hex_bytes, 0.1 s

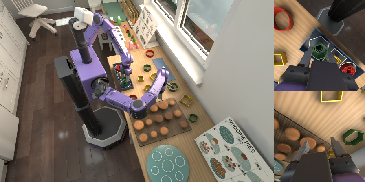R 200 988 717, 11 99 -5, 40 0 92, 76. L -101 991 880, -12 98 -13, -74 0 67, 49. Base. Camera 1928, 0 80 60, 100 0 0

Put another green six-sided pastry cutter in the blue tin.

6E37948257EC7EC75E3178008008008008008009E8800800800
